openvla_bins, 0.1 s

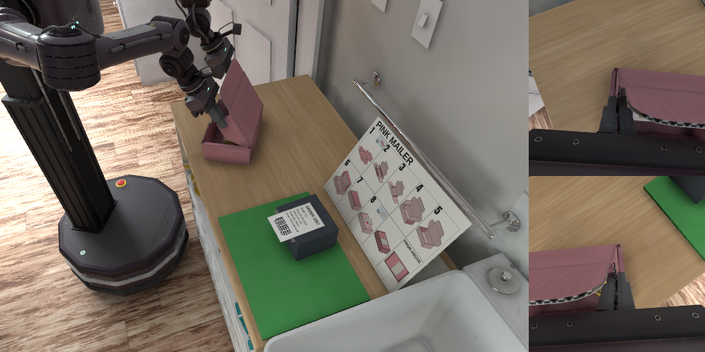R -114 -146 1133, 48 65 59, -17 73 -66, 2. L -82 -288 1262, 48 65 59, -16 73 -67, 2. Base. Camera 885, 0 -67 -74

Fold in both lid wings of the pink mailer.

124 131 132 127 139 121 0 125 131 132 125 137 117 0 128 128 128
